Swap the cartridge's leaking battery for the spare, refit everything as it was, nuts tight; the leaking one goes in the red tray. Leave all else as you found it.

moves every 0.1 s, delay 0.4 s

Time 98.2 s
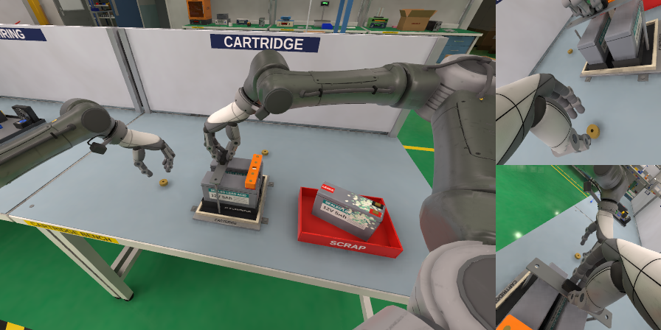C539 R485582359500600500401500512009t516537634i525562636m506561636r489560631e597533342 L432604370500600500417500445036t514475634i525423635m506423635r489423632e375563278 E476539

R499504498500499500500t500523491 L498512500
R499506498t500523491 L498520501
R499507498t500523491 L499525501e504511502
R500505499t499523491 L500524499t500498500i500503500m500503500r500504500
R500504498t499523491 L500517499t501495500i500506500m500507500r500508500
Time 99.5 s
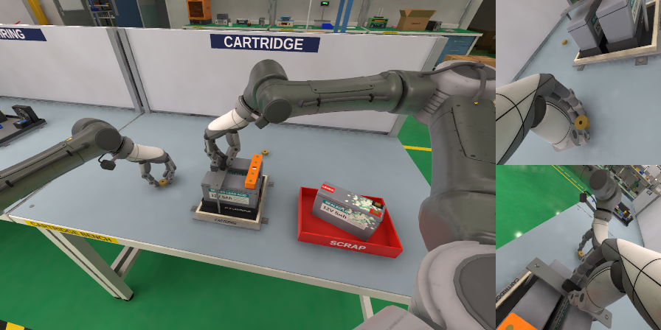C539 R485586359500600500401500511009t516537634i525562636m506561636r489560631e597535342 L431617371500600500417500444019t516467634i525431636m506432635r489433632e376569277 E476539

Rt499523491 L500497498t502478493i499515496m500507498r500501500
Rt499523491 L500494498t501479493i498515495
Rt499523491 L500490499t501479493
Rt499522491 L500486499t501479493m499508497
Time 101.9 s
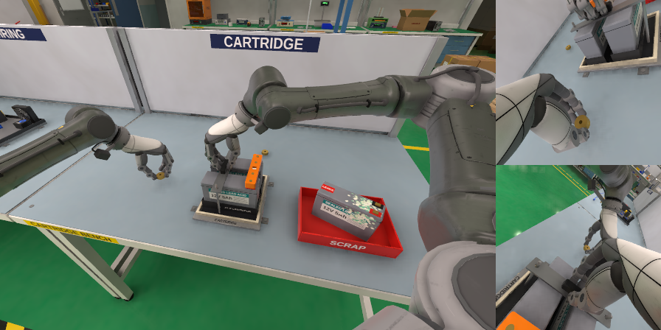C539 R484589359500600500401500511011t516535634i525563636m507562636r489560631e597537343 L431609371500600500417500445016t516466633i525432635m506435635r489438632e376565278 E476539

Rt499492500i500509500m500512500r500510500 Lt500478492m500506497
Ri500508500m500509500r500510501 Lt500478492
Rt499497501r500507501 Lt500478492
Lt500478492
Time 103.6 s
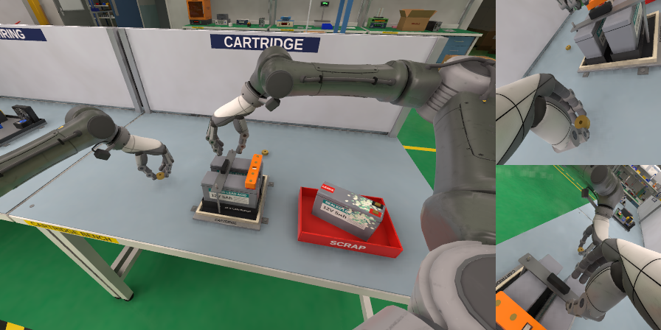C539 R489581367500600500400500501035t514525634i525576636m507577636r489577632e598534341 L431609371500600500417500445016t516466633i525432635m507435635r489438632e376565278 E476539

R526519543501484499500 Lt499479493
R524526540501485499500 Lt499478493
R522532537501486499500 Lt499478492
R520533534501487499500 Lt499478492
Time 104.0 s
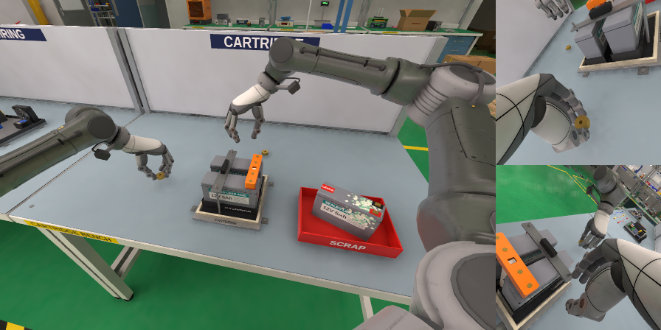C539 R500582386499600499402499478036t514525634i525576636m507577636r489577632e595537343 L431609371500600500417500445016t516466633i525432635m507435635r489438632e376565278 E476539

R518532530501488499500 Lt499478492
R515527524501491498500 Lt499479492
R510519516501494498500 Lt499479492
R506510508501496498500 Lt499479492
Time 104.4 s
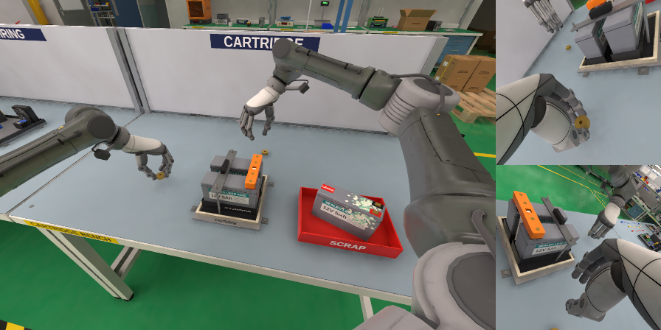C539 R510592403499600499410498457036t514525634i525576636m507577636r489577632e586545349 L431609371500600500417500445016t516466634i525432635m507435635r489438632e376565278 E476539

R503503503 Lt499479493m500506498
R501500500 Lt499479493
Lt499479493
Lt499479492
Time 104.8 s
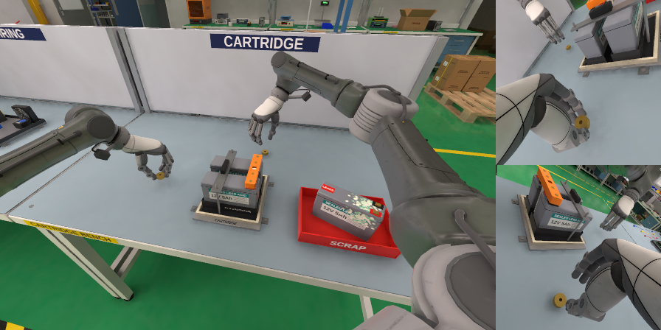C539 R517602413499600499416498446036t514525634i525576636m507577636r489577632e574551352 L431609371500600500417500445016t516466633i525432635m507435635r489438632e376565278 E476539

Lt499479492
Lt499479492
R499503498 Lt498479492
R499512496e497505500 Lt498479493
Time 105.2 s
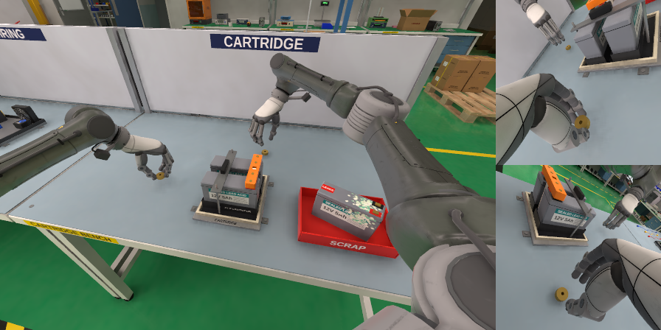C539 R518604415500600499417500444036t514525634i525576636m507577636r489577632e571552353 L431609371500600500417500445016t516466633i525432635m507434635r489438632e376565278 E476539

R500520496e497508500 Lt498479493
R501525496 Lt498479493
R500523497t501504500i500495500m500496500r500496500 Lt498479493
R499516498t501508500i500491500m500492500r500493500 Lt498479492
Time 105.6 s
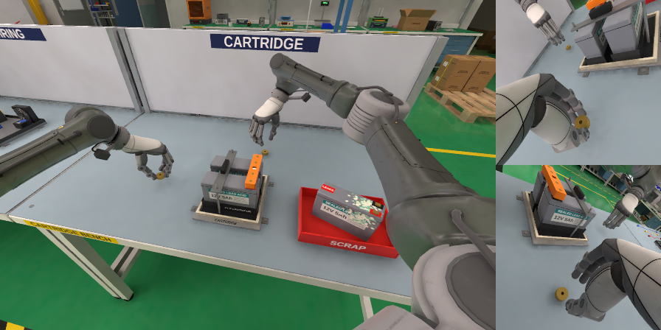C539 R518604415500600500417500444036t514525634i525576636m507577636r489577632e571552353 L431609371500600500417500445016t516466633i525432635m507434635r489438632e376565278 E476539

R499508498t502510500i500493500m500490500r500490500 Lt498479492
R500503498t501504500i500493499m500494499r500494500 Lt498479492
Rt500499500i500497500m500499500r500494500 Lt498479493
Rt500508498i499493498m499499499r500495500 Lt498479493
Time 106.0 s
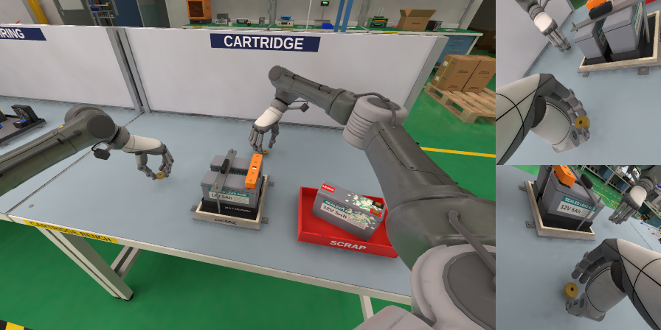C539 R518614414500600499417500444034t514526634i525575636m507576636r489576632e572555353 L431609371500600500417500445016t516466633i525432635m507434635r489438632e376565278 E476539

Rt502519494i498489496m499496498 Lt498479493
Rt503526491i498486495m499494497 Lt498479493
Rt502523491m500495498 Lt498479492
R499498498t502523491i498483494m500494498r500498500 Lt498479492
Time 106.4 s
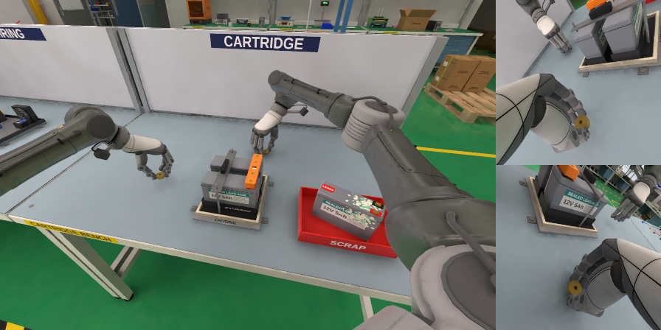C539 R518616414500600499417500444020t515531634i526568636m507567635r489567632e572557353 L431609371500600500417500445016t516466633i525432635m507434635r489438632e376565278 E476539

R499497498t502522492 Lt498479492
R499494498t502521493i497482494 Lt498479493
R500489498t502522492 Lt498479493
R500485498t502522492 Lt498479493
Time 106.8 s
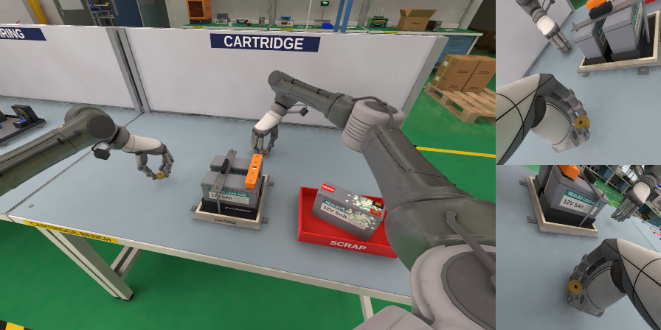C539 R518617414500600499417500444016t516535633i526568636m506566634r489563632e572557353 L431609371500600500417500445016t516466633i525432635m507434635r489438632e376565278 E476539

R500484498t502522492 Lt498479493
R500485498t502522492 Lt498479492
R500489498t502522492 Lt498479492
R500493498t502522492 Lt497479493
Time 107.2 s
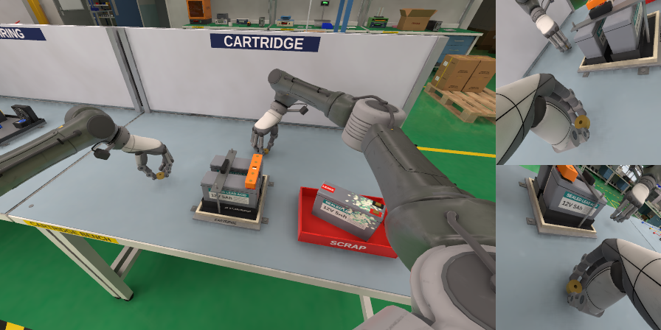C539 R518615414500600500417500444015t516535633i526568636m506565634r489561632e572556353 L431609371500600500417500445016t516466633i525432635m507434635r489438632e376565278 E476539

Rt502522492 Lt497479493
Rt502522492 Lt497479493
R499498498t502522492 Lt497479493
Rt502522492 Lt497479492
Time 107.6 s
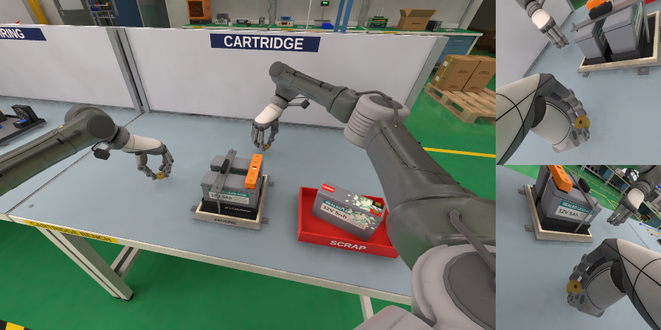C539 R518610414500600500417500444015t516535633i526568636m506565634r489561632e572554353 L431609371500600500417500445016t516466633i525432635m507434635r489438632e376565278 E476539

Rt502522492 Lt497479492
Rt501522492 Lt497479492
R499498498t501522492 L500498498t497479493
R495492493t501522492 L504494495500498500500t497479493
R490485486501501500500t501522492 L510489492500496500500t497479493
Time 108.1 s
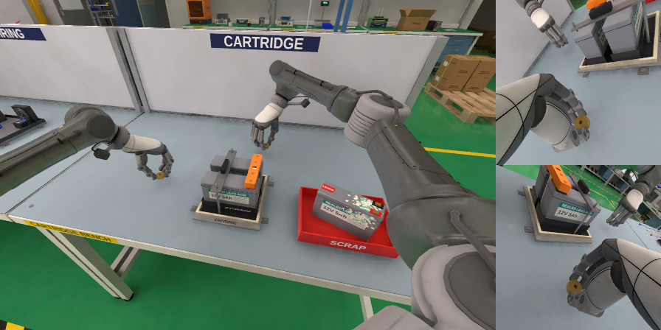C539 R518609414500600500417500444015t516535633i526568636m506565634r489561632e572554353 L431609371500600500417500445016t516466633i525432635m507434635r489438632e376565278 E476539

R483474477t501522492e513487497 L519482487501493500500t497479493
R478467471500502500500t501522492e513484496 L525475482501491500500t497479492
R473462467500502501500t501522492e512482495 L530470479500489500500t497479492
R472463465500502501500t501522492 L534468477500488500500t497479492
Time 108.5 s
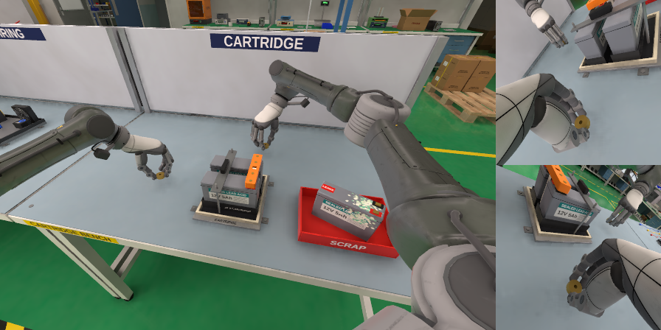C539 R517609414500600499417500444015t516535633i526568636m506565634r489561632e573553352 L431609370500600500417500444016t516466633i525432635m507434635r489438632e376564277 E476539

R472464465499502500500t501522492 L535468477500488500500t497479493
R470467464499503500500t501522492i496482493 L536466477500487500500t497479493
R468477462t501522492 L537471476500486499500t497479493
R469488461500503501500t501522492e498493501 L540477474500486499500t497479493
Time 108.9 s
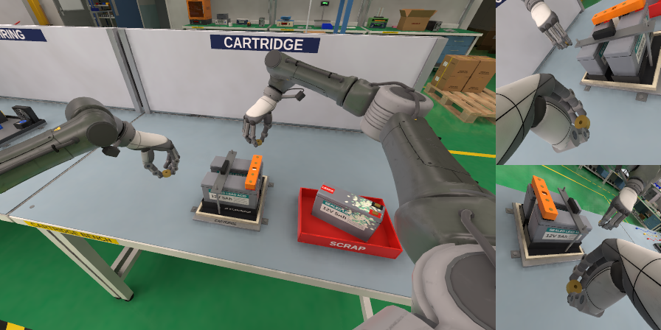C539 R510599405501600500416501446015t516535633i526568636m506565634r489561632e580547350 L440602365500600500423500436016t516466633i525432635m507434635r489438632e373561276 E476539

R475494468t501522492 L542486472499485500500t497479493
R483497478t501522492 L543493472499485500500t497479492
R491499489t501522492 L540497474500486500500t497479492
R496500495t501522492 L534498478500488500500t497479492
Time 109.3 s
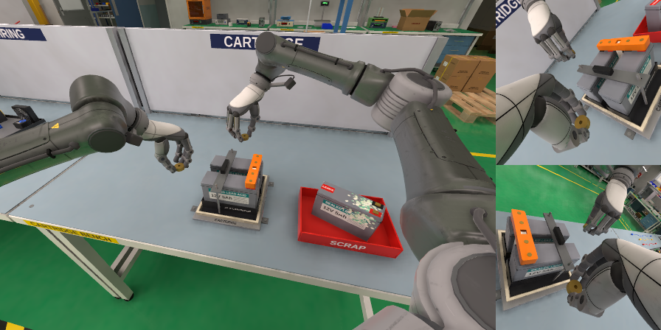C539 R497584389501600501414501449016t516535633i525568636m506565634r489561632e583541349 L456587355500600501438500421016t516466633i525432635m507434635r489438632e375554278 E476539

R499499498t501522492 L524498484500491500500t496479493
Rt501522492 L515498489500495499500t496480493
R499499499500501500500t501522492 L507499493500498499500t496480493
R499499499t501522492 Lt496479493
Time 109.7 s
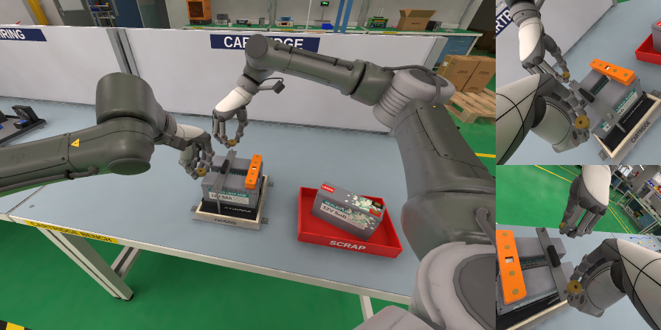C539 R489583380500600501413500451016t516535633i525568636m506565634r489561632e583540349 L471583346500600500454500411016t516466633i525432635m507434635r489438632e382551286 E476539

Rt501522492 L500499498t496479493i499514495
Rt500522492 Lt496479493
Rt500522492 Lt496479492
Rt500522492 Lt496479492m499507497
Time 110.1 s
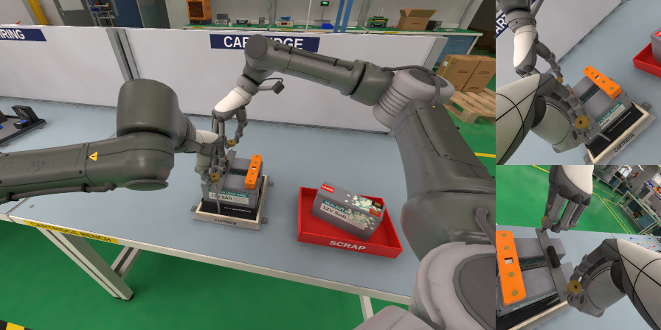C539 R488583379500600500413500451016t516535633i525568636m506565634r489561632e583540349 L481583340500600500464500407016t516466633i525432635m507434635r489438632e387551289 E476539

Rt500522492 L499500499t496479492
R500503498t500521492 L499503499t496480493
R500507498t500521492 L499507500t496480493
R500508499t500522492 L500508499t496480493
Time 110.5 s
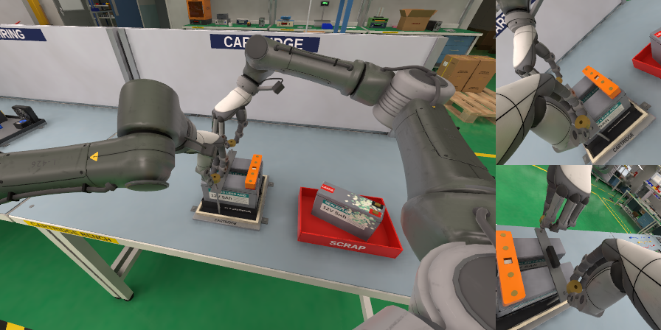C539 R489583379500600500413500451016t516535633i525568636m506565634r489561632e583540349 L481583340500600500464500407016t516466633i526433635m507434635r489438632e388551290 E476539

R499506499t500522492 L500507499t496479493
R499504498t500522492 L499505499500499500500t496479493e500501500
Rt500522493 Lt496480493
Rt500522492i498483494 Lt496479493
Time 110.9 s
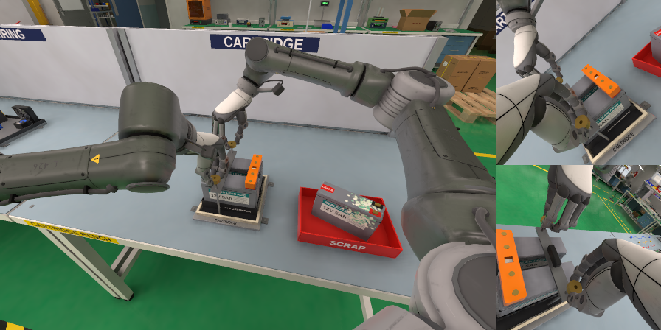C539 R489585379500600500413500451016t516534633i525568636m506565634r489561632e583541349 L481584340500600500464500407016t516466633i526433635m506435635r489438632e388552290 E476539

R500502499t500523492 Lt496479492
Rt500523492m501496499 Lt496479492
Rt500523492 Lt496479493
Rt500523492 Lt496480493i497514495
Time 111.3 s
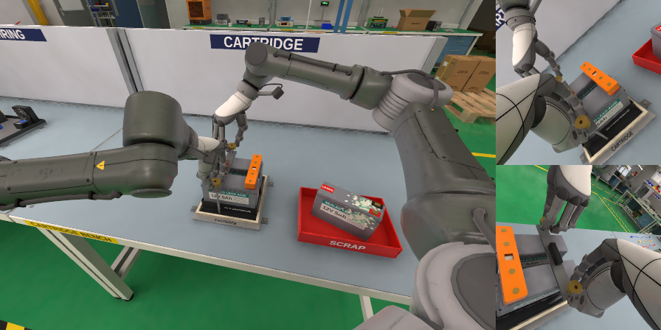C539 R489586379499600500413500452016t516534633i525567635m506564634r489561632e583542349 L481587340500600500465500406016t516466633i526433635m506435635r489438632e387553290 E476539

R500501499t500523492 Lt496480493
R501500500t500523492 Lt496479493
R500500500t499522492 Lt496479493
R498501500t499522492 Lt496479493
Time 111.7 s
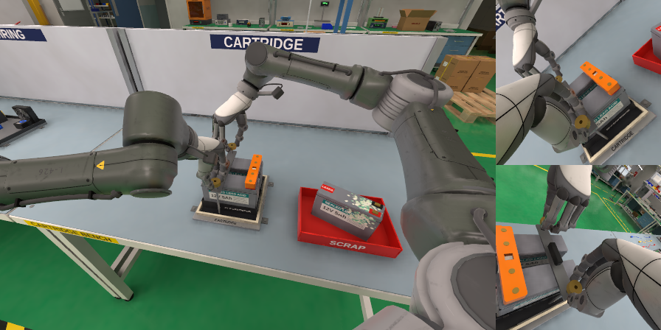C539 R489586379499600500413500452016t516534634i525567635m507565634r489561632e583542349 L481587340500600500465500406016t516466633i526433635m506435635r489438632e387553290 E476539

R497501498t499522492 Lt496479493m500506498
R498500496t499522492 Lt496479493
R499500495t500522492 Lt496479493
R501501496t500522492m499495498 Lt496479492
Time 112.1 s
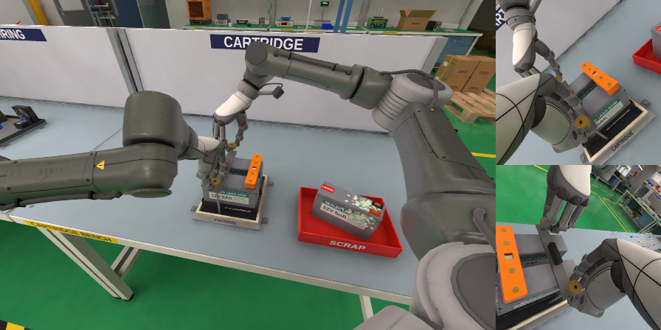C539 R489586380500600500413500452016t516534634i526567636m507565635r489561632e583542349 L481587340500600500465500406016t516466633i526433635m506435635r489438632e387553290 E476539

R502499497t499522493 L500499498t496479492
R503498498t499522493 Lt496479492
R502498499t499522493 Lt496480493
R502499500t499522492 Lt496480493
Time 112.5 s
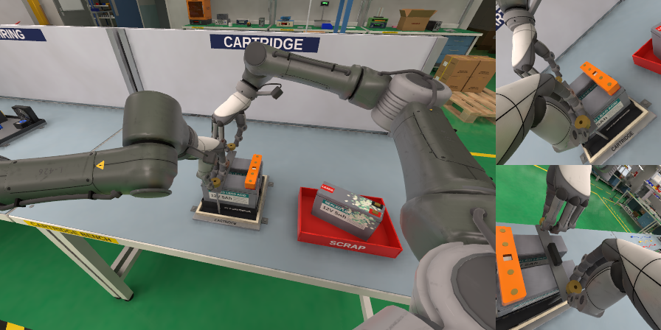C539 R488586379500600500413500451016t516534634i526567636m507565635r489561632e583542349 L481587340500600500465500406016t516466634i525433635m506435635r489438632e387553289 E476539

R501499501t499522492 Lt496480493i498515495
R500499502t499521492 Lt495480493
R499500500t499521492 Lt495480493
R499500498t499521492i497481493m500494497 Lt495480493
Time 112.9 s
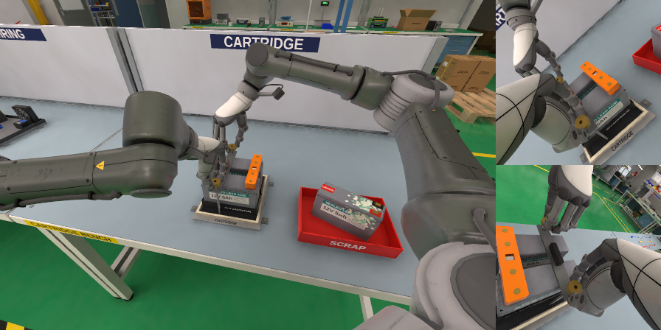C539 R489587379500600500413500451016t516535634i525568636m506565635r489561632e584542349 L481587340500600500465500406016t516466633i525433635m506435635r489438632e388553289 E476539

Rt499521493 Lt495480493
Rt499521492 Lt495480493
Rt499521493 Lt495480493
Rt499521493 Lt495480493
